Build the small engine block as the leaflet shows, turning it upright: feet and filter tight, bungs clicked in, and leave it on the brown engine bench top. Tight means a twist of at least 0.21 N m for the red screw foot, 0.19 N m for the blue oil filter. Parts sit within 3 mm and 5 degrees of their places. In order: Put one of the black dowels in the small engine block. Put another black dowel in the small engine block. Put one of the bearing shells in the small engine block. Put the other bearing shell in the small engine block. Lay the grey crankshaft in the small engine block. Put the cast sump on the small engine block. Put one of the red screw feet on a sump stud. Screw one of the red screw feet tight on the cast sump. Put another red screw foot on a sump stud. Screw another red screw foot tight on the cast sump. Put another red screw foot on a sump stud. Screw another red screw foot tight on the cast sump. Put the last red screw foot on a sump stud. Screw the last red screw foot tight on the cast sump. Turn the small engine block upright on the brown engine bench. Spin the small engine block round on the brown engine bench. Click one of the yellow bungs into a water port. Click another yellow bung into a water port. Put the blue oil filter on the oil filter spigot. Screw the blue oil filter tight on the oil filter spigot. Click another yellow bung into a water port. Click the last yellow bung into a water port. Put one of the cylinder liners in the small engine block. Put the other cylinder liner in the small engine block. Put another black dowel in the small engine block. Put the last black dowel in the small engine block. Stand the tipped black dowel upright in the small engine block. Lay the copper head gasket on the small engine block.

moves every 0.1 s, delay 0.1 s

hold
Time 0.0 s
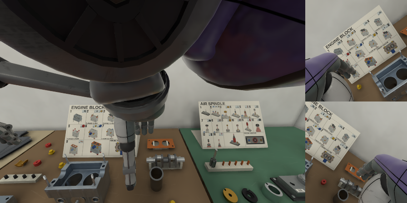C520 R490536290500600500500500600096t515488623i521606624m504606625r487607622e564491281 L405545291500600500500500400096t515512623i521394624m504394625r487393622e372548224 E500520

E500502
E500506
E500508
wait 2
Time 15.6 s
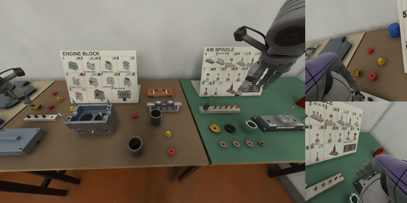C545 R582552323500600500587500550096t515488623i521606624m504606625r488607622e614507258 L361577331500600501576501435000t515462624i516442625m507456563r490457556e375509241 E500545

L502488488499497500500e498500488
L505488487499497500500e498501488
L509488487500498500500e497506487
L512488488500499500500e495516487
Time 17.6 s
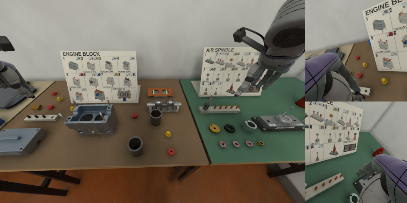C545 R582552323500600500587500550096t515488623i521606624m504606625r488607622e614507258 L395550318499600500564500423000t515462624i516442625m507456563r490457556e373527239 E500545

L518482495500506499500e500494508
L516481495500506500500e500493507
Re500503501 L515482495500505500500e501493506
L513484495500505499500e502494505
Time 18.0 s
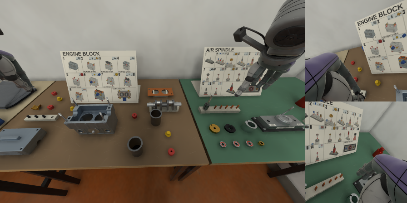C545 R582552323500600500587500550096t515488623i521606624m504606625r488607622e614507258 L402543316500600500558500418000t515462624i516442625m507456563r490457556e373526241 E500545

L511485494499504500500e502495504
L509487494499504500500e502494502
L507489495500503500500e502494501
L506490496500502500500e501495501
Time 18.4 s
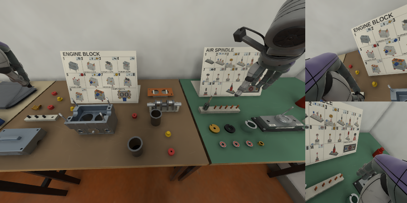C545 R582552323500600500587500550096t515488623i521606624m504606625r487607622e614507258 L407537313500600500553500415000t515462624i516442625m507456563r490457556e374523243 E500545

L505491496500502499500e501495501
L504493497
L502495497500501500500
hold
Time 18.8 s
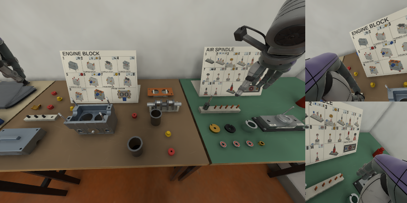C545 R582552323500600500587500550096t515488623i521606624m504606625r488607622e614507258 L409533311500600500550500413000t515462624i516442625m507456563r490457556e374520243 E500545

L500499500
hold
hold
L504502501500497500500
L508506503500494500500
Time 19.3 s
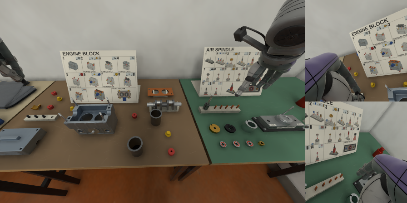C545 R582552323500600500587500550096t515488623i521606624m504606625r488607622e614507258 L409532311500600500550500413000t515462624i516442625m507456563r490457556e374520244 E500545

L514511507500490501500
L520516509500485501500
L525519511500482501500e513489531
L526520511500481500500e515479528
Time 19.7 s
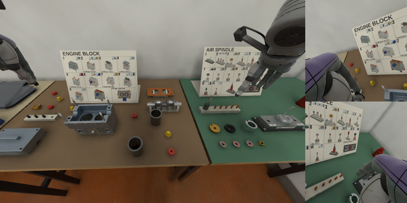C545 R582552323500600500587500550096t515488623i521606624m504606625r488607622e614507258 L416537314499600500564500424000t515462624i516442625m507456563r490457556e378518255 E500545

L525519511500480501500e518473528
L524519510500480501500e522475530
L525519511500481501500e525477531
L525519511501481501500e528480531
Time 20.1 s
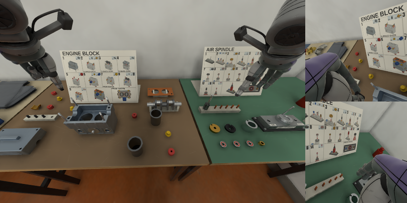C545 R582552323500600500587500550096t515488623i521606624m504606625r488607622e614507258 L425545318498600500582501442000t515462624i516442625m507456563r490457556e384510264 E500545

L525519511501481501500t501488496i502513495m500499500e529484530
L525519511500481500500e532488530
L526519511500481500500e535488529
L525520511500481501500e537487526
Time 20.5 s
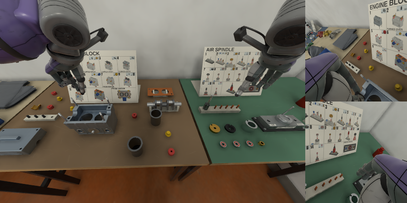C545 R582552323500600500587500550096t515488623i521606624m504606625r488607622e614507258 L436553323497600499595503468000t515462624i516442625m507455563r490457556e397503277 E500545

L524519510500481501500e537487522
L522517510501483500500e536488518
L517512507501487500500e528492513
L510508504500492500500e518496508
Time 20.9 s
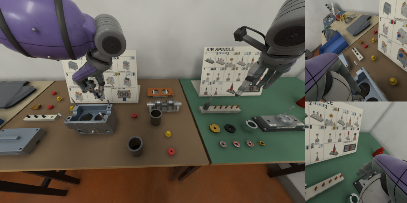C545 R582552323500600500587500550096t515488623i521606624m504606625r488607622e614507258 L446561327496600499600504495000t515462624i516443625m507455563r490457556e413498287 E500545

L504504502500496500500e508498503
hold
hold
hold
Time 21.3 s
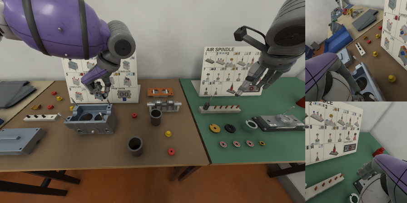C545 R582552323500600500587500550096t515488623i521606624m504606625r488607622e614507258 L449563329496600499600504503000t515462624i516443625m507455563r490457556e418496289 E500545

L500503500
L500507500
L500513501
L500518501499501501500
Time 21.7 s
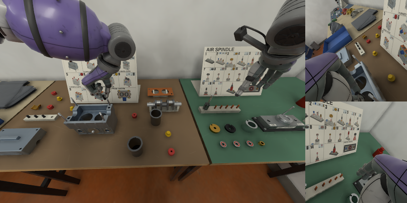C545 R582552323500600500587500550096t515488623i521606624m504606625r488607622e614507258 L449565329496600499600504503000t515462624i516443625m507455563r490457556e418497290 E500545

L500521500498501501500
L501522500
L501520500
L500516500499500500500
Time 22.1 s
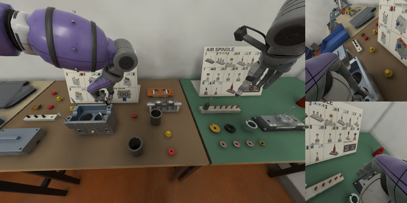C545 R582552323500600500587500550096t515488623i521606624m504606625r488607622e614507258 L449574329495600497600505501000t515462624i516443625m507455563r490457556e419502292 E500545

L499510500
L500507500
hold
L500501500
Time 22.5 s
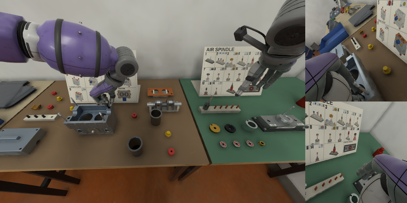C545 R582552323500600500587500550096t515488623i521606624m504606625r488607622e614507258 L449578329495600496600505501000t515462624i516443625m507455563r490457556e419504293 E500545

hold
hold
L500502500
L500504500
L500505500
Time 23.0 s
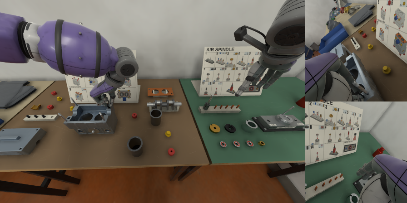C545 R582552323500600500587500550096t515488623i521606624m504606625r488607622e614507258 L449579329495600496600505501000t515462624i516443625m507455563r490457556e419505293 E500545

L500505500
hold
hold
Lt502491497i502509497
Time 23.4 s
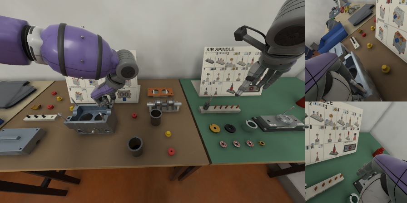C545 R582552323500600500587500550096t515488623i521606624m504606625r488607622e614507258 L449580329495600496600505501000t515462624i516442625m507455563r490457556e419506294 E500545

L500500500t500497499i500503499
Lt500501500i500499500
L500499500
Lt500502500i500498500
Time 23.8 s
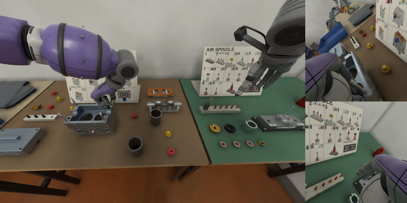C545 R582552323500600500587500550096t515488623i521606624m504606625r488607622e614507258 L449580329495600496600505501000t515463624i516441625m507455563r490457556e419506294 E500545

L500498500t500502500i500498500
L500496500t500507500i499494500m500500502r500501501e502494499
L500491500t500507500m500499504r500501505
L501481500t500506500m500500505r500502506
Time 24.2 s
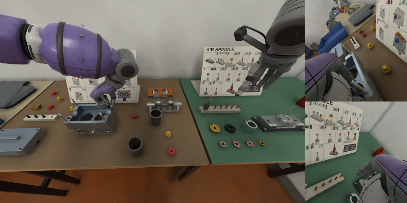C545 R582552323500600500587500550096t515488623i521606624m504606625r487607622e614507258 L449579329495600496600505501004t514466624i516438625m507455563r490458556e420505293 E500545

L500471500i500498500m500502508r500502506
L500464500r500501505
L499461500m499500503
L493461503500503500500m499500502r500500502
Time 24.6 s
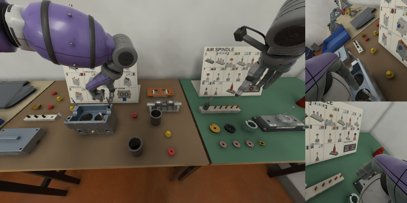C545 R582552323500600500587500550096t515488623i521606624m504606625r488607622e614507258 L449568329495600496600505501011t514472624i515434625m507457571r490460564e419499291 E500545

L486464506500507500500t501501500m500500502r500500501e489482485
L477482509500513500500m500500502
L469502511500517500500m500500502
L465513513500519500500
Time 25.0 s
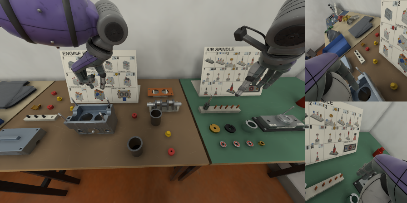C545 R582552323500600500587500550096t515488623i521606624m504606625r488607622e614507258 L442555332495600497599505487012t515473624i515434625m506457573r490460566e410494284 E500545

L465515513500519499500
L465515512500520499500
L465516512500520499500
L465516513500520499500e468524479
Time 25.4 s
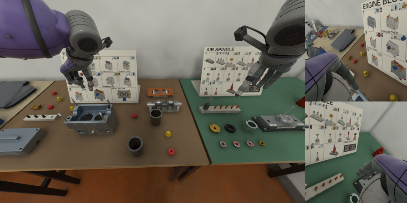C545 R582552323500600500587500550096t515488623i521606624m504606625r487607622e614507258 L427561337495600497592503460012t515473624i515434625m506457574r490460566e397500276 E500545

L464516513500519499500e468531478
L464516512501519499500e472526476
L465516509501519499500
L465516507501519499500
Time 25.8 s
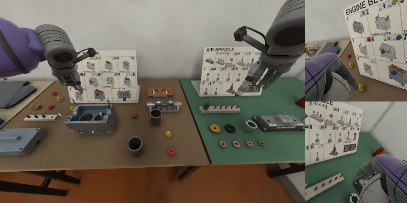C545 R582552323500600500587500550096t515488623i521606624m504606625r488607622e614507258 L412568343496600498576502435012t515473624i515434625m506457574r490460566e385511266 E500545

L465516504501519499500
L464516502500520499500
L464515500500519499500
L465515497501519499500
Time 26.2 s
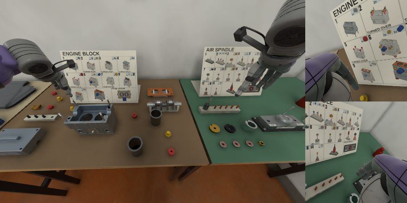C545 R582552323500600500587500550096t515488623i521606624m504606625r488607622e614507258 L397575344497600499555501416012t515473624i515434625m506457574r490460566e378518255 E500545

L463516494501519499500
L462516491500519499500
L464515491500520499500
L464515491500520499500
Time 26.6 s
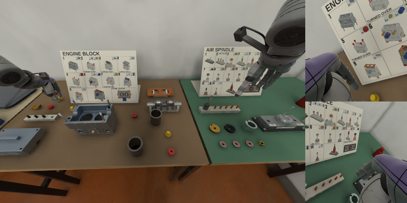C545 R582552323500600500587500550096t515488623i521606624m504606625r488607622e614507258 L383581342498600500533500406012t515473624i515434625m506457574r490460566e374523246 E500545

L463515491500520499500
L464516490500519499500
L464516491500519500500
L464515491500519500500
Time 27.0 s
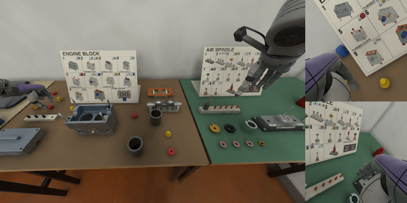C545 R582552323500600500587500550096t515488623i521606624m504606625r488607622e614507258 L366588338500600500501500400012t515473624i515434625m506457574r490460566e373526242 E500545

L468513493500518500500
L477510494500513500500
L486506497501508500500
L493503498500504500500
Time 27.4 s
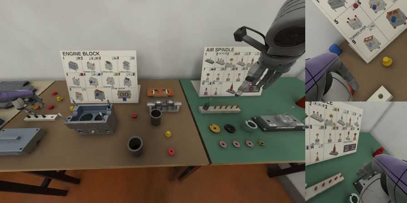C545 R582552323500600500587500550096t515488623i521606624m504606625r488607622e614507258 L355593335500600500480500402012t515473624i515434625m506457574r490460566e374528246 E500545

L498500500500502500500
hold
L500500500
hold
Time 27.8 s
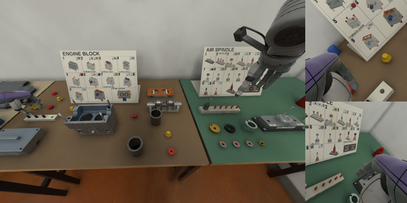C545 R582552323500600500587500550096t515488623i521606624m504606625r488607622e614507258 L353594335500600500476500403012t515473624i515434625m506457574r490460566e375528247 E500545

L500503500
L499507500
L499514501
L499519501
L500520501
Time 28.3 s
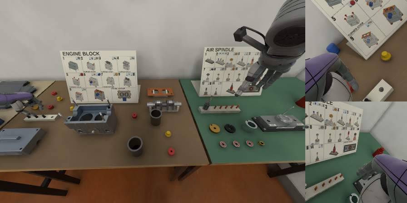C545 R582552323500600500587500550096t515488623i521606624m504606625r488607622e614507258 L352598335500600500476500403012t515473624i515434625m506457574r490460566e375530249 E500545

L500519500
L500514500
L500508500
L500504500
